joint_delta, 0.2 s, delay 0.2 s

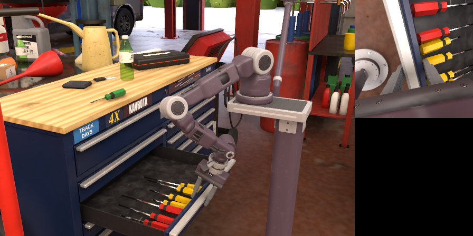R joints -55 105 16 127 32 -71 -57, 254 118 59, 36 1 -93, 93 0 36, 45. Camera -206 1200 801, 43 -84 -34, -89 -45 -1

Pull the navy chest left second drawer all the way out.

R500499499500499501501531
